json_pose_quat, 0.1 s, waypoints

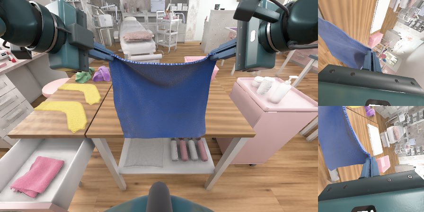R 455 -151 1168, 77 37 -53, 57 0 82, 3. L 448 134 1168, 75 -39 -53, 57 0 82, 3. Base. Head 0 40. Camera 113 0 1279, 77 0 -64, 0 -100 0
{"right": {"position": [0.455, -0.151, 1.168], "rotation": [0.207, 0.553, 0.677, 0.440], "gripper": 0.003}, "left": {"position": [0.448, 0.134, 1.168], "rotation": [0.443, 0.679, 0.551, 0.196], "gripper": 0.003}, "base": [0.000, 0.000, 0.000], "head": [0.002, 0.699]}

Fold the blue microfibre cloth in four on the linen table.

{"right": {"position": [0.457, -0.150, 1.168], "rotation": [0.206, 0.555, 0.675, 0.440], "gripper": 0.000}, "left": {"position": [0.450, 0.134, 1.167], "rotation": [0.443, 0.676, 0.555, 0.194], "gripper": 0.000}, "base": [0.001, 0.000, 0.000], "head": [-0.006, 0.698]}
